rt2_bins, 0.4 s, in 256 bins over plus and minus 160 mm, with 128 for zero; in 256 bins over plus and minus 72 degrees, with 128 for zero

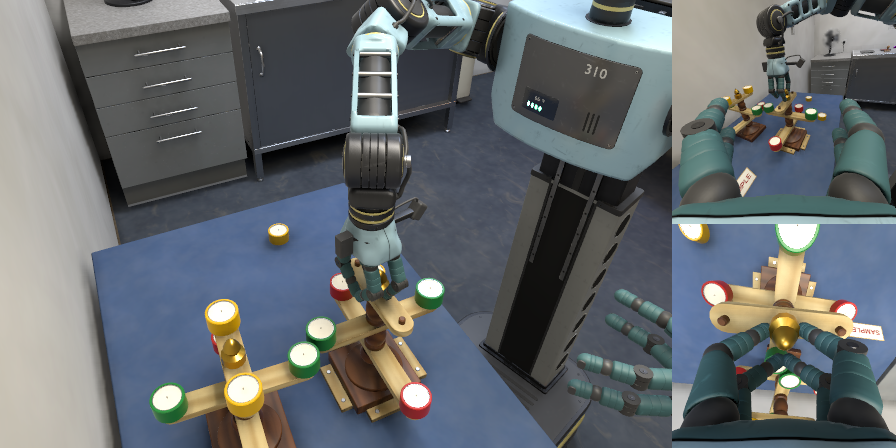R 564 -16 230, 1 1 -100, 15 99 1, 24, tips 19 -19 130, 19 21 131, -19 4 126, -19 -6 126. L 498 278 331, 16 -99 -7, -98 -15 -13, 112, tips 19 66 131, 19 -66 131, -19 -66 131, -19 66 131. Base. Camera 955 352 808, -51 -57 -65, -74 67 -1

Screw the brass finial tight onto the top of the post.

0 127 126 128 128 128 114 234 128 119 133 128 142 138 128 136 134 128 120 133 128 128 128 128 128 128 0 128 128 128 128 128 128 128 128 128 128 128 128 128 128 128
